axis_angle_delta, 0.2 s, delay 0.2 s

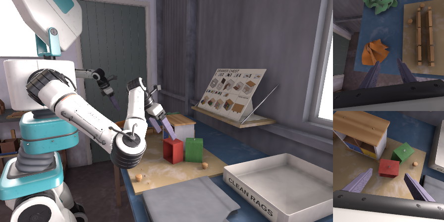R 479 -221 157, 53 2 -85, 5 -100 0, 106. L 449 364 181, 45 13 -88, 0 -99 -15, 55. Base. Camera 39 -922 448, 52 82 -22, 84 -54 0

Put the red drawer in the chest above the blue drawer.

right position: -0.1 -0.2 0.0; rotation: 0.71 -0.65 0.26 0.2
left position: 0.1 -0.1 0.0; rotation: 0.85 0.42 0.33 0.2
base: 0.1 0.0 0.6
